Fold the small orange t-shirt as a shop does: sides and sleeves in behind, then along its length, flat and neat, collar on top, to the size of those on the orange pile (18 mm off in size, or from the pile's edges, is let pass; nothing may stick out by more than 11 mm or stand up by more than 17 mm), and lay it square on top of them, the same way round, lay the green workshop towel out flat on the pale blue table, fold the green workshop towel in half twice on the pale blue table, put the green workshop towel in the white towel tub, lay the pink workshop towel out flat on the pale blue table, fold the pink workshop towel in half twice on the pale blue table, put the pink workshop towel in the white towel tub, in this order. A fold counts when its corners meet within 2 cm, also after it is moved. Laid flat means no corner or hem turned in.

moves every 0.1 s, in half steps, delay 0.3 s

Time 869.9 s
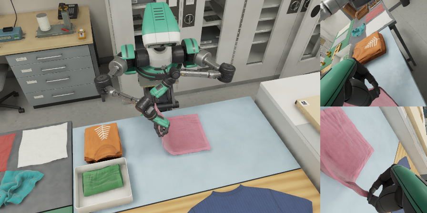C546 R501777468493595469598513517000t515540623i516555624m507545564r490542557l478541552e421742531 L492777533493600497590507544000t515460623i516445624m507455563r490457556l478458551e599747562

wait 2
R508498504 L507496502
R517498505 L514496503e515494512
R530498506 L525494506501500502500
R537498508498500501500 L532492507
R544498509e529490491 L540492509501500502500
R547496511e530488493 L544494509
R548496510 L547498511499500503500
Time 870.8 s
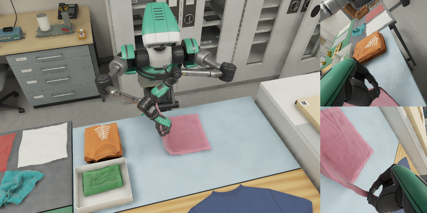C546 R505777469493595469598513517000t515540623i516555624m507545564r490542557l478541552e424742530 L495776533493600497590508544000t515460623i516445624m507455563r490457556l478458551e602746565

R548498510 L547496511
R548500510 L547498511499500503500
R548500510 L546500509
R548502510 L547504511499500503500
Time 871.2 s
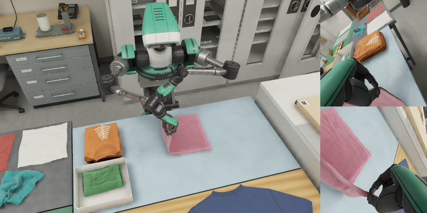C546 R515777471492595468598513517000t515540623i516555624m507545564r490542557l478541552e431740529 L504775535491600496589510544000t515460623i516445624m507455563r490457556l478458551e610748573

R548506510 L548506510499500503500
R548510510 L551510511499500503500
R548512510e539498496 L550510509500500504500
R546514509e536498499 L548514510e529502562
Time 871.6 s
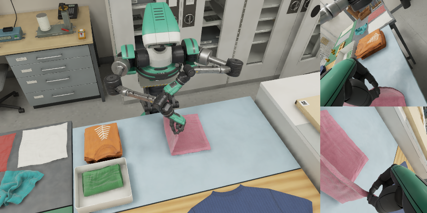C546 R524777473492595468598513517000t515540623i516555624m507545564r490542557l478541552e438740528 L513775537490599495589511544000t515460623i516445624m507455563r490457556l478458551e617750583

R544514509e536500499 L547516511499500503500
R542516510e534504500 L545516511
R541520508e534508500 L544520509
R541522506e534510500 L543522507
